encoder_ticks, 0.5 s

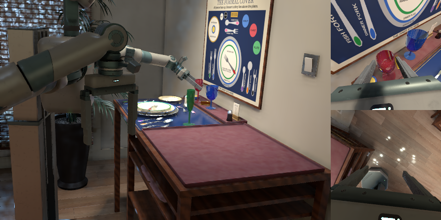R joints 107 105 -78 130 -74 114 -103, 275 -550 222, 0 0 -100, -77 -64 0, 128. L joints 77 74 -89 46 146 -46 -68, 702 773 107, 79 -21 -58, -25 -97 0, 76. Torso joints 656. Base. Camera 380 -1439 532, 4 97 -26, 100 -3 4
3261,3248,1164,3525,1201,3349,880,128,2922,2885,1040,2571,3710,1526,1271,76,656,0,0,2048

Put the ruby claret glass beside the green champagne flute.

3261,3248,1164,3525,1201,3349,880,128,2914,2868,1045,2551,3714,1528,1265,76,656,0,0,2048
